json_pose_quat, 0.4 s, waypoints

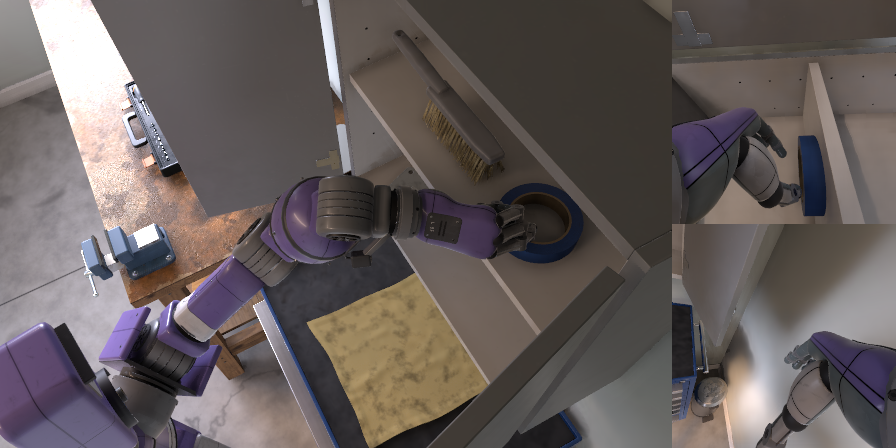R 362 -193 210, 0 0 -100, 100 0 0, 96, tips 15 -12 123, 21 106 124, 4 106 125, -13 107 122. L 586 405 339, 53 70 -47, -85 45 -28, 25, tips 15 -19 124, 15 -74 125, 6 -44 75, -10 -40 66. Camera 562 -25 1009, -24 46 -85, 94 31 -10
{"right": {"position": [0.362, -0.193, 0.210], "rotation": [0.000, -0.707, -0.707, 0.000], "gripper": 0.096, "thumb": [0.015, -0.012, 0.123], "index": [0.021, 0.106, 0.124], "middle": [0.004, 0.106, 0.125], "ring": [-0.013, 0.107, 0.122]}, "left": {"position": [0.586, 0.405, 0.339], "rotation": [0.492, -0.501, 0.696, 0.151], "gripper": 0.025, "thumb": [0.015, -0.019, 0.124], "index": [0.015, -0.074, 0.125], "middle": [0.006, -0.044, 0.075], "ring": [-0.010, -0.040, 0.066]}}

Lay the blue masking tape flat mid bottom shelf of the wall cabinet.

{"left": {"position": [0.580, 0.451, 0.328], "rotation": [0.483, -0.423, 0.765, 0.055], "index": [0.015, -0.075, 0.125], "ring": [-0.010, -0.040, 0.067]}}
